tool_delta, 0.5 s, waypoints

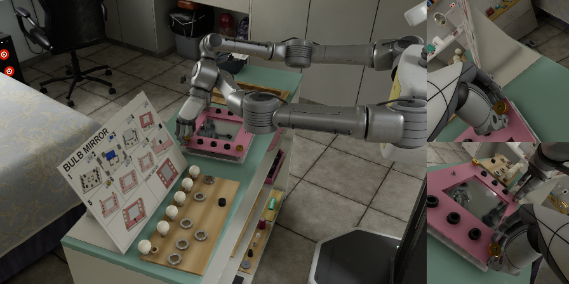R -28 860 1442, -1 100 1, -24 0 -97, 27, tips 15 29 135, 25 73 135, 7 73 135, -11 44 71. L -99 861 1222, 0 100 0, 46 0 89, 27, tips 15 -29 134, 26 -73 136, 7 -72 135, -11 -43 71. Base. Camera 1740, 0 59 81, 100 1 0

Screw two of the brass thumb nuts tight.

R499500500500500503478t501506499i500495500m500496500r500500500 L500500500500500503478t501492499i499508499m500507499r500500500 B500500500
